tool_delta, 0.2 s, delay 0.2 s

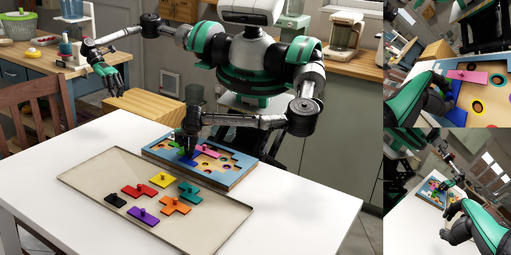R -284 574 1391, 20 96 -19, 70 -27 -66, 26, tips 15 26 124, 23 67 125, 7 67 125, -9 40 66, -21 39 59. L 13 695 1154, -3 100 3, 15 4 -99, 23, tips 15 -28 125, 24 -67 125, 6 -65 125, -10 -41 64, -21 -40 58. Base. Camera 737, 1 46 89, 100 -3 0

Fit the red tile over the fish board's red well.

R500500500500500500501t500500500i500500500m500500500r500500500l501500500 L500500494500500500503t500502500i500500500m500498500r500501502l500501501 B500500500
